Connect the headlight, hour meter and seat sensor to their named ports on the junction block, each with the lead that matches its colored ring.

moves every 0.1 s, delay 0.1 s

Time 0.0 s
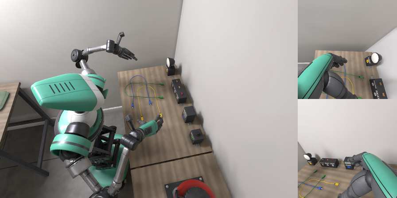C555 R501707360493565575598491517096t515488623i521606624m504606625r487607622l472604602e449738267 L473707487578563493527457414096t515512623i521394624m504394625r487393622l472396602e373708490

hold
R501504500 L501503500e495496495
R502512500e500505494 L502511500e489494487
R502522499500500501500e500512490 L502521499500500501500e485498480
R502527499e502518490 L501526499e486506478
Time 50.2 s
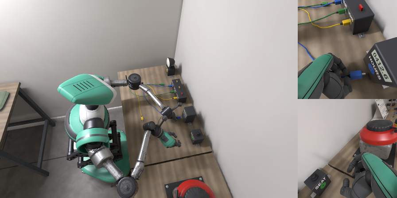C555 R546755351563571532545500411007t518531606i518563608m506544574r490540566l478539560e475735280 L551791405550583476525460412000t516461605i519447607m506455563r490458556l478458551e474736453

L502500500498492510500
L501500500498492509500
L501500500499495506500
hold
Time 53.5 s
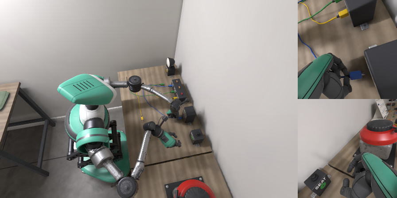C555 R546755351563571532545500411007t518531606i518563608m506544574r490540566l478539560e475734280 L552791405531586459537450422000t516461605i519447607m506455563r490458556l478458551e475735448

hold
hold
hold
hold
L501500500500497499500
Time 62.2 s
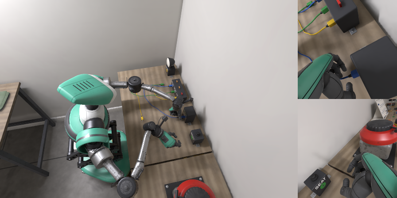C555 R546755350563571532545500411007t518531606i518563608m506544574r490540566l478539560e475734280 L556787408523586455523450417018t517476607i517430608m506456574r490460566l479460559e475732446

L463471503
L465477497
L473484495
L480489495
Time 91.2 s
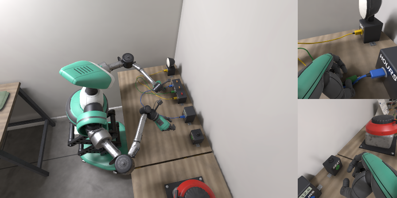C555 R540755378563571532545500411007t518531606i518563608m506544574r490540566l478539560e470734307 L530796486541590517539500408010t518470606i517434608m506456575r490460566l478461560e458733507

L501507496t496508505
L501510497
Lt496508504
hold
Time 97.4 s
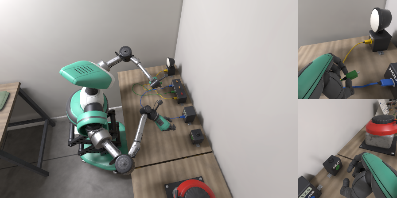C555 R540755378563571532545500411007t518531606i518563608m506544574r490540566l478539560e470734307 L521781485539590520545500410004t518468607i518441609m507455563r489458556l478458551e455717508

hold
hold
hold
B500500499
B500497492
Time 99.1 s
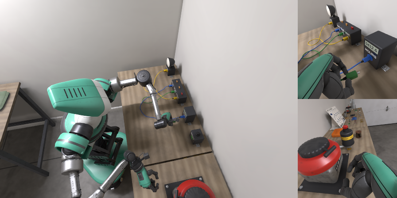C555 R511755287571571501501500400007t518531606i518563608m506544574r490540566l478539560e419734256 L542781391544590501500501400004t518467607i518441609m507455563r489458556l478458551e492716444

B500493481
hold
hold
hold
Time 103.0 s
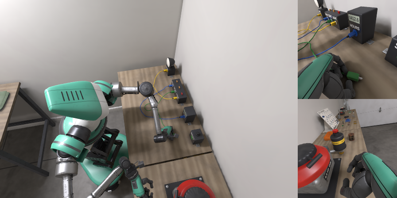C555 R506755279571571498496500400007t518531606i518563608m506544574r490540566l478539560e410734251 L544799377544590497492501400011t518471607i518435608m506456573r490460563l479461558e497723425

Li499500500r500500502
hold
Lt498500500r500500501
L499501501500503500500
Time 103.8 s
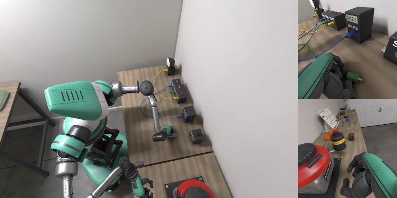C555 R506755279570571498496500400007t518531606i518563608m506544574r490540566l478539560e410734251 L543799377543590493484501401010t517471606i517435608m507457574r490460566l478461559e496722427

L500499504500522500500t501500500
L500499503500521500500m500500501
L499500504500521500500i500501500
L500499503500520500500t500499500
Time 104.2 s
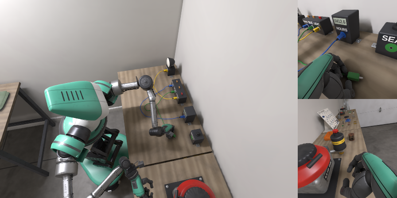C555 R506755279571571498496500400007t518531606i518563608m506544574r490540566l478539560e410734251 L543799378539590481456500410011t517471606i518434608m507457574r490460566l478461559e495718436

L500500503500519500500t501494498i501506498m500500498r500500499l501500499
L500501502499515500500t500499500i500502500m499500500r500500501l501500500
L500503502500510500500t501494498i501506498m500500498r500500499l500500499
L500503501500505500500t501491496i502509496m500500497r500500497l500500497
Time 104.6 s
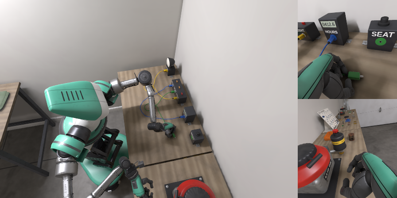C555 R506755279571571498496500400007t518531606i518563608m506544574r490540566l478539560e410734251 L543799378533590472435500424005t518468605i518438607m506457573r490460565l479461559e493717445

Lt500501501i500499501m500500501r500500501l500500501
Lt500504502i499496502
Lt499506502m500500502l500500502
Lt500505502i499496501m500499501r500499502
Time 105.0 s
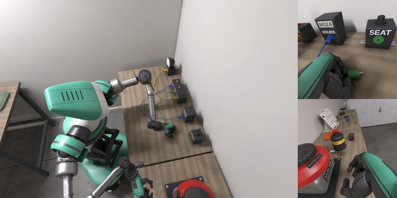C555 R506755279571571498496500400007t518531606i518563608m506544574r490540566l478539560e410734251 L543800378532590470431500427004t518466605i518439607m506457573r490460565l479461559e493717447

Lt499504501i499497501
hold
Lt499502501
L500501501500501500500t500497499i501504499m500500499r500500499
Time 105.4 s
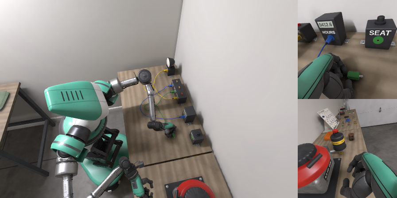C555 R506755279571571498496500400007t518531606i518563608m506544574r490540566l478539560e410734251 L543799378532590470431500427009t518470606i518436608m506456574r490459567l478461560e493717447

L500500501500505500500t501491497i502509496m500500497r500500497l501500497
L500499502500511500500t501486494i502514493e495505520
L501498503500516500500t499502501i499498501m500500501r500500501l500500501
L501498504499519500500t499505502i499494503m500500502r500500502l500500502
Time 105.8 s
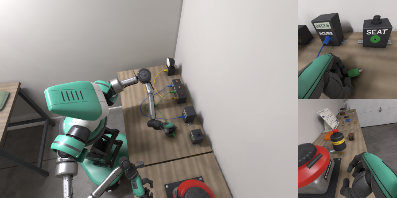C555 R506755279571571498496500400007t518531606i518563608m506544574r490540566l478539560e410734251 L543799379528590468424500435000t518463604i519444604m506456572r490460564l479461557e492717450

L500499504499520500500t499508503i498491504e489504528
L500500504500520500500t500504501i499496501m500500501e488510530
L500502503500518500500t500501500i500500499e489512526
L501503503500515500500i500501500
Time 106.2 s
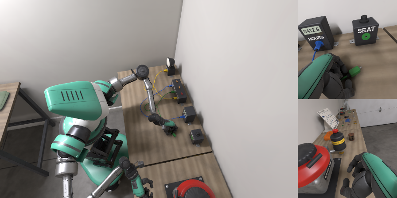C555 R506755279570571498496500400007t518531606i518563608m506544574r490540566l478539560e410734251 L542799380518590461410500457009t517470606i517436608m506456574r490460566l479461559e488720461

L501503502500509500500t500499500i500501500e495507511
hold
L500502500
hold
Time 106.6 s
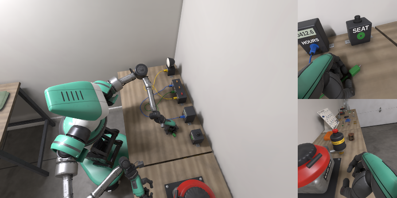C555 R506755279571571498496500400007t518531606i518563608m506544574r490540566l478539560e410735251 L542799380514590459405500468008t518469606i518437608m506456574r490460566l479461559e486723466

hold
L500501500500495500500
L500499499500490500500
L500499498500485500500t499499501i500501501
L500500498500483500500i500501500
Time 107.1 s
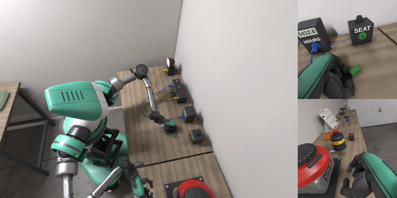C555 R506755279571571498496500400007t518531606i518563608m506544574r490540566l478539560e410735251 L542799380516590460407500462008t517469606i518437608m506456574r490460566l479461559e487723465

L499502499500484500500
L499502499500487500500t500501500
L500503499
Lt501502500
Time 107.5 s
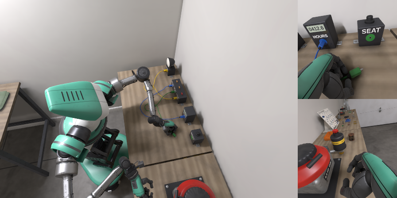C555 R506755279571571498496500400007t518531606i518563608m506544574r490540566l478539560e410735251 L543799380524590464417500444006t517468606i518437608m506456574r490460566l479461559e490723459

hold
Li500499500
Lt500501501
L500502499500498500500
L500501498500496500500
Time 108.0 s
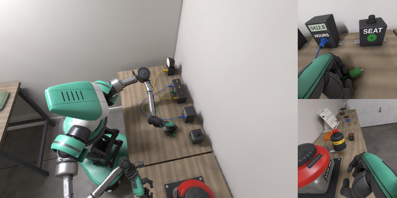C555 R506755279571571498496500400007t518531606i518563608m506544574r490540566l478539560e410735251 L543799380525590465418500442007t518469606i518437607m506456574r490460566l479461559e490723458

L500501498500496500500t499496501i500504501
hold
L500501500500499500500
Lt500498500i501505500
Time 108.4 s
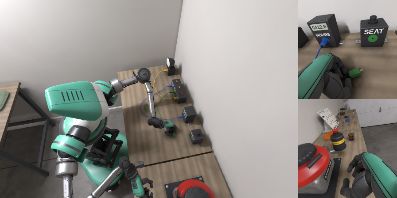C555 R506755279571571498496500400007t518531606i518563608m506544574r490540566l478539560e410735251 L543799379527590465421500439003t517466606i518440608m506456574r490460566l479461559e491723456

Lt500498500i501505500
Li501505500
Lt500499499i500503498
Lt500493496i501508495m500500497r500500497l500500498
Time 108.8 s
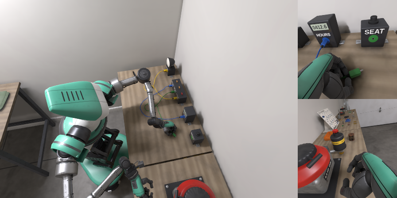C555 R506755279571571498496500400007t518531606i518563608m506544574r490540566l478539560e410735251 L543799379527590466421500439000t518465607i519444609m506456574r490460566l479461559e491723456

Lt501488493i502512492
L500501500t501487493i502512493m500500497r500500497l501500497
L500494500t501491496i502508496m500500497r500500497
L500482500t500495498i500504498m500500497r500500497l501499498
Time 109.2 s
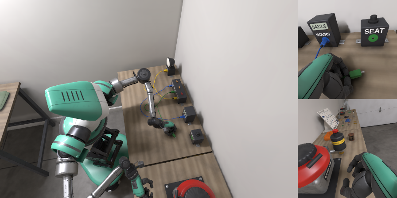C555 R506755279571571498496500400007t518531606i518563608m506544574r490540566l478539560e410735251 L543800379527590466421500439000t518463605i521447607m506456571r490460563l479461557e491724456

L500474500496495500500i499505498m500500497r500500497l501499498
L500474499491487499500t501495498m500500497r500500497l500500498
L502481495487480498500m500500497l500500498e502496494
L507488490486476497500m500500497r500499497l500500498
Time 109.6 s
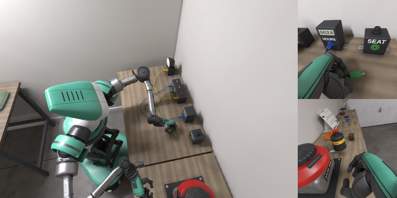C555 R506755279571571498496500400007t518531606i518563608m506544574r490540566l478539560e410735251 L543790379532587462428496430000t517463605i520446607m506456567r490460560l479460554e490721458

L511493485487473499500
L513496482488472501500m500500497l500499498
L514497481489472502500t502493497i501507496m500499498r499499498
L514499481490472502500t502491496i501509495
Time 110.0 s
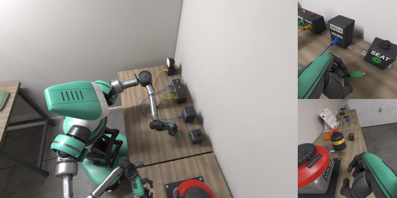C555 R506755279570571498496500400007t518531606i518563608m506544574r490540566l478539560e410734251 L548788373547580462458482411000t517463606i520446608m506456564r490459557l479460552e494722448

L514500480490472503500t502490495i501510494m500499499r499499499l500499499
L515502479490473505500t502488494i502511493r500498499
L514504482490475507500t502487493i502512492
L513505487490479508500i502513492
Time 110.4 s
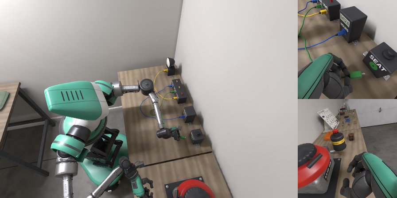C555 R506755279571571498496500400007t518531606i518563608m506544574r490540566l478539560e410734251 L554788365555578471495468405000t517463605i519447607m506455563r490457556l478458551e497726432

L512505493492484507500
L511506498494490505500
L508505500497495503500t502488494i502511493
L504502501498498501500t502492497i502507496
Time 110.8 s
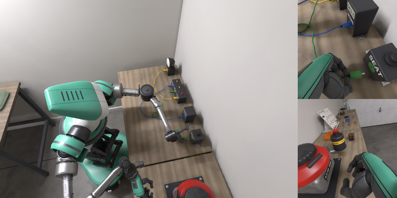C555 R506755279571571498496500400007t518531606i518563608m506544574r490540566l478539560e410734251 L559791363554580474518460410000t517463605i519447607m506455562r490457556l478458551e497730423

Lt501494498i501506497
L500499500
hold
L500500500500499501500
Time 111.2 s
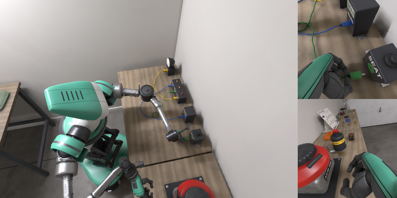C555 R506755279571571498496500400007t518531606i518563608m506544574r490540566l478539560e410734251 L560791363554580474519459411000t517463606i519447608m506455562r490457556l478458551e497731423

L501500500500496503500
L502500500499492505500
L504500500499490506500
L505501501499489507500
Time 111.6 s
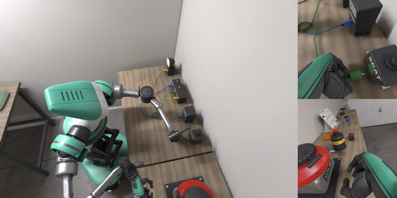C555 R506755279571571498496500400007t518531606i518563608m506544574r490540566l478539560e410734251 L560791363551583477527459413000t517463606i519447608m506455562r490457556l478458551e497731420

L506501501499490506500
L506500501499492504500
L507500501499496502500
L507499502
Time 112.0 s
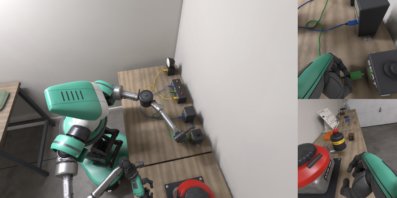C555 R506755279570571498496500400007t518531606i518563608m506544574r490540566l478539560e410734251 L563792363548586482540461417000t517463606i519447608m506455562r490457556l478458551e496732413

L507499502500500500500
L506499502
L505500501500503500500
L505499501500505500500
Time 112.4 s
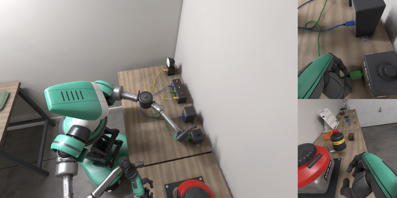C555 R506755279571571498496500400007t518531606i518563608m506544574r490540566l478539560e410734251 L565792364547586482541461418000t516463606i519447608m506455562r490457556l478458551e495733410

L506499502t502492496i501508495
L507499502t503490495i502509494
Lt503489495i502511494
Lt503488494i503512493
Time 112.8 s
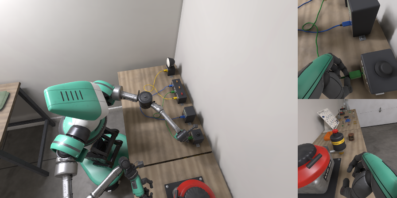C555 R506755279571571498496500400007t518531606i518563608m506544574r490540566l478539560e410734251 L566791364546586480537461416000t516463606i519446608m506455562r490457556l478458551e495733410

Lt503487493i503513492
Lt503486492
hold
L504500502t504480487i504519486m500500501
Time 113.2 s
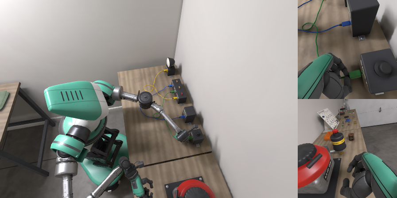C555 R506755279571571498496500400007t518531606i518563608m506544574r490540566l478539560e410734251 L566791364546586480537461416000t516462605i519446608m506455562r490457556l478458551e495733410

L505500503t505476483i505523482
L507500503
L508499503i505523482
L509499503m500500499
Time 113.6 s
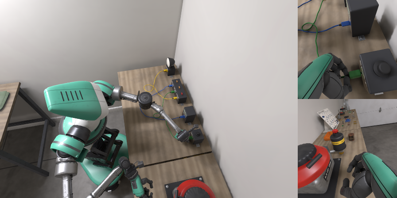C555 R506755279571571498496500400007t518531606i518563608m506544574r490540566l478539560e410734251 L567791364546586480537461416000t516460605i519446607m506455563r490457556l478458551e495733409

L508500503
L508499503
hold
hold
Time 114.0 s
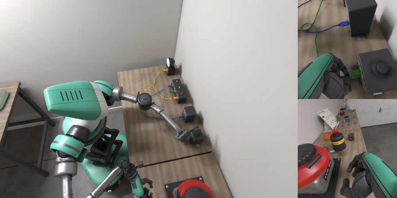C555 R505755279571571498496500400007t518531606i518563608m506544574r490540566l478539560e410734251 L568791364546587480537461416000t516460604i519446607m506455562r490457556l478458551e494733407

L505500504
L502500504
L499500503
L497500502500501500500
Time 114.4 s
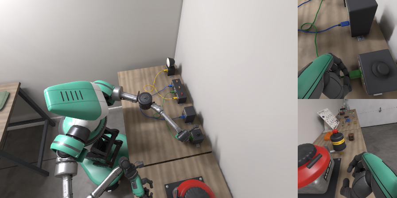C555 R506755279571571498496500400007t518531606i518563608m506544574r490540566l478539560e410734251 L568792364547586480537461416000t516460604i519446607m506455562r490457556l478458551e494733408

hold
Lt505479486i505522484
L499498500
Lt504482488i504519486
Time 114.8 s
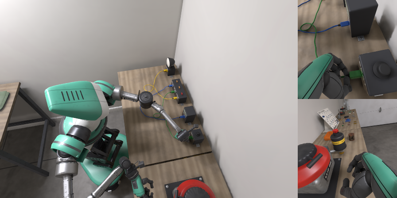C555 R506755279570571498496500400007t518531606i518563608m506544574r490540566l478539560e410734251 L567792364547586480537461416000t516460605i519447607m506455562r490457556l478458551e495733410

Lt503485491i503516490m500499499r500499498l500499499
Lt503487493i503513492r500500499l500499500
Lt502498499i500502497m500501504r500501502l501501503
Lt501510501i498488499m500503508r500504506l501502507
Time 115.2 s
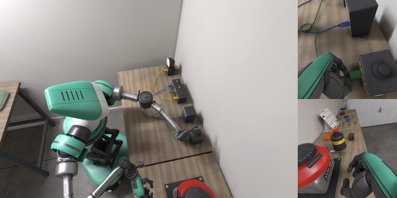C555 R506755279570571498496500400007t518531606i518563608m506544574r490540566l478539560e410734251 L567792364546586480537461416000t516461605i519447608m506454562r490456555l478458550e495733410

Lt501513500i498483500m500502511r500504508l501503508
Lt501515501i498483500r500502508l500501503
Lt500509501i499492501m500499505l500500502
Lt500503500r500499503l500500502
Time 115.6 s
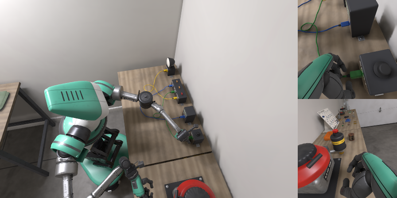C555 R506755279571571498496500400007t518531606i518563608m506544574r490540566l478539560e410734251 L567792364546586480537461416017t517475606i517430607m506457573r490460564l478460557e495733410

hold
Li500501500
hold
L498495502
L494486505
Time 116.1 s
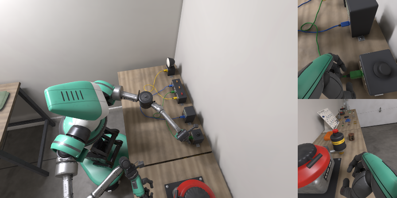C555 R506755279571571498496500400007t518531606i518563608m506544574r490540566l478539560e410734251 L567792364546586480537461416019t517476606i517430608m506456574r490460566l478461559e495733410

L485476507
L474469507
L465467503
L459468497e501481522
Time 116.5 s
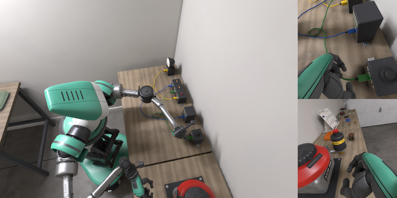C555 R506755279571571498496500400007t518531606i518563608m506544574r490540566l478539560e410734251 L560782367547586480536460416018t517476606i517430608m506456574r490460566l478461559e496728419

L459473493e499477513
L463477492e496471508
L471482494e496476504
L478486495e496482502
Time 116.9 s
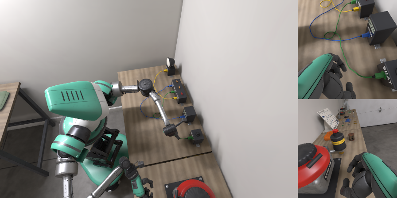C555 R506755279571571498496500400007t518531606i518563608m506544574r490540566l478539560e410734251 L545772364547586480536460416018t517476606i517430608m506456574r490460566l478461559e496719426

L486492497e497488501
hold
L498499500
L500499500
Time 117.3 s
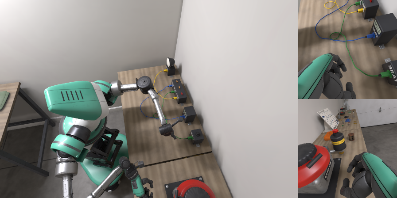C555 R506755279570571498496500400007t518531606i518563608m506544574r490540566l478539560e410734251 L540769363547586480537461416018t517476606i517430608m506456574r490460566l478461559e495714427

hold
hold
hold
hold
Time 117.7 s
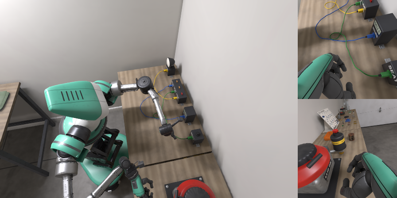C555 R506755279571571498496500400007t518531606i518563608m506544574r490540566l478539560e410734251 L540769363546586480537461416018t517476606i517430608m506456574r490460566l478461559e495714427

hold
hold
hold
hold
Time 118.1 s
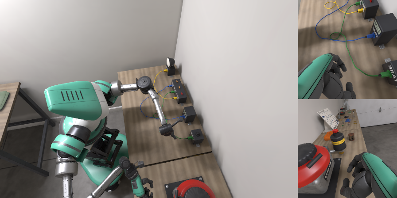C555 R506755279571571498496500400007t518531606i518563608m506544574r490540566l478539560e410734251 L540769363546586480537461416018t517476606i517430608m506456574r490460566l478461559e495714426

done
